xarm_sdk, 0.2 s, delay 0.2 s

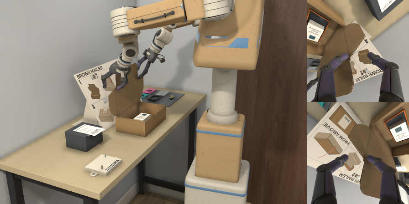R 473 -245 226, 56 14 -82, -56 79 -24, 48, tips 0 -33 146, 0 32 147. L 503 7 226, 51 -26 -82, 72 65 25, 48, tips 0 32 146, 0 -32 147. Base. Camera -136 1331 666, 30 -89 -33, -95 -31 0
right.set_servo_cartesian([472.6, -244.6, 226.3, -163.4, 31.2, -136.1])
right.set_gripper_position(324)
right.move_thumb(0.0, -33.0, 145.9)
right.move_index(0.0, 31.6, 146.6)
left.set_servo_cartesian([502.9, 7.0, 225.5, 163.1, 31.2, 123.2])
left.set_gripper_position(321)
left.move_thumb(0.0, 32.4, 146.3)
left.move_index(0.0, -31.7, 146.6)
base.move(0.0, 0.0, 0.0)

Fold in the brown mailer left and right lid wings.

right.set_servo_cartesian([469.5, -245.9, 225.6, -163.5, 31.1, -136.3])
right.move_thumb(0.0, -33.3, 145.6)
right.move_index(0.0, 32.3, 147.0)
left.set_servo_cartesian([501.4, 5.6, 226.3, 163.0, 31.2, 123.2])
left.move_thumb(0.0, 33.0, 146.0)
left.move_index(0.0, -32.0, 146.8)
base.move(0.1, 0.0, 0.0)
